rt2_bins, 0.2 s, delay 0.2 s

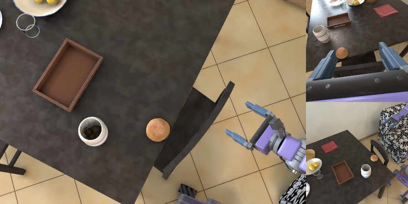R 228 -395 218, 85 -22 -48, -22 -97 6, 94. Camera 363 -84 1358, 11 -21 -97, -91 -42 -1

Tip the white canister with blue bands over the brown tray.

0 163 138 119 131 120 146 0
